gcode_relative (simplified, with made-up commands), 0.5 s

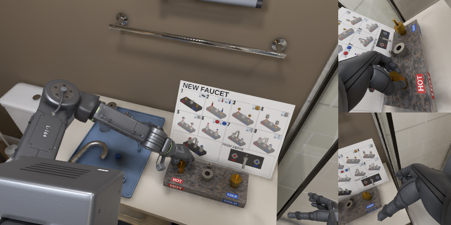R 486 -277 262, 16 74 -65, 92 -35 -18, 81, tips 13 -10 103, 18 89 104, 3 90 105, -11 90 102, -24 88 86. L 510 88 79, 0 -1 -100, -73 68 -1, 22, tips 19 -22 104, 21 -53 104, 5 -59 105, -9 -36 47, -18 -35 42. Base. Camera 69 -142 885, 58 38 -72, 56 -83 1

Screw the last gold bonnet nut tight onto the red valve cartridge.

T1 G91 G1 X0.3 Y0.0 Z-0.1
T2 G91 G1 X0.2 Y-0.2 Z-0.1 A0.0 B0.0 C0.0 S25.5
T2 M100 (thumb) 10.7 36.6 18.1
T2 M100 (index) 2.5 -12.0 3.4
T2 M100 (middle) 0.4 -21.7 8.2
